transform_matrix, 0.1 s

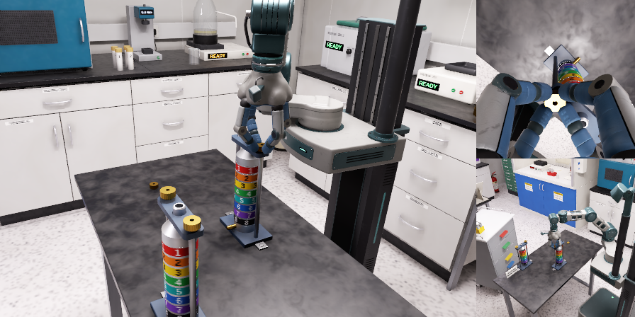R 434 311 255, 0 0 -100, 11 -99 0, 18, tips 0 -19 155, 18 0 156, 0 18 155, -19 0 155. Base. Camera 801 999 573, -38 -83 -42, -92 40 4
matrix: 0.994 0.107 0.000 0.434 0.107 -0.994 0.000 0.311 0.000 0.000 -1.000 0.255; gripper: 0.018; thumb: 0.000 -0.019 0.155; index: 0.018 0.000 0.156; middle: 0.000 0.018 0.155; ring: -0.019 0.000 0.155
base: 0.000 0.000 0.000

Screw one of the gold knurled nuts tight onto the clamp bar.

matrix: 0.992 -0.127 0.000 0.434 -0.127 -0.992 0.000 0.311 0.000 0.000 -1.000 0.257; gripper: 0.004; thumb: 0.000 0.001 0.143; index: -0.015 0.001 0.133; middle: 0.000 -0.015 0.133; ring: 0.013 0.001 0.134
